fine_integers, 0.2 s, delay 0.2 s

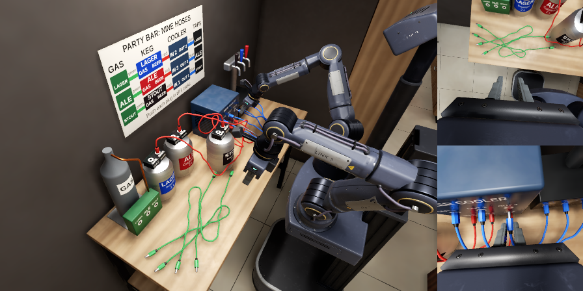R 580 -276 926, 43 -1 -90, -2 -100 0, 14. L 276 329 1163, 26 1 -97, 4 -100 0, 31. Base. Camera 106 814 1759, 36 -64 -68, -86 -50 1
57979,-27630,92581,30593,-348,6976,1377,27624,32879,116322,-31071,-663,-4070,3124,0,0,0

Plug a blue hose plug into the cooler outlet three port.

59120,-27646,92560,30600,-353,6986,0,27644,32879,116313,-31077,-665,-4081,3124,-2,6,1
